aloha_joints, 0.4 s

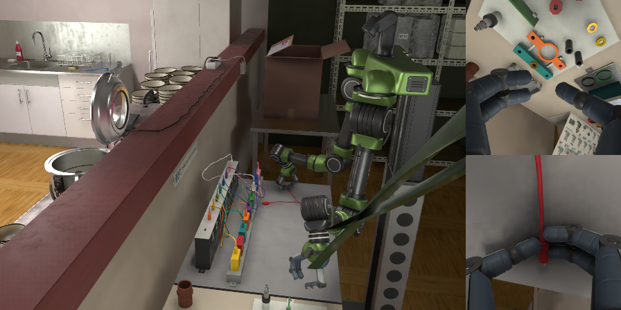R joints 29 2 87 -33 -109 -61, 370 -439 -2, 3 1 -100, 89 45 4, 3, tips 0 -11 126, 12 9 129, -12 10 129. L joints 62 7 121 -25 -100 -115, 282 631 233, 31 10 -95, -65 75 -13, 26, tips 0 22 130, 12 -21 131, -12 -21 131. Torso joints 697. Base. Camera 321 1699 1097, 15 -91 -39, -99 -17 1
[1.082, 0.129, 2.108, -0.441, -1.750, -2.004, 0.21, 0.000, 0.022, 0.130, 0.012, -0.021, 0.131, -0.012, -0.021, 0.131, 0.504, 0.040, 1.514, -0.569, -1.910, -1.066, 0.03, 0.000, -0.011, 0.126, 0.012, 0.009, 0.129, -0.012, 0.010, 0.129, 0.697, 0.000, 0.000, 0.000]

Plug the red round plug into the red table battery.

[1.085, 0.129, 2.109, -0.439, -1.750, -2.006, 0.21, 0.000, 0.023, 0.130, 0.012, -0.021, 0.131, -0.012, -0.020, 0.131, 0.568, -0.042, 1.789, -0.457, -1.934, -1.208, 0.00, 0.000, 0.000, 0.120, 0.012, -0.001, 0.124, -0.012, -0.001, 0.124, 0.697, 0.000, 0.000, 0.000]
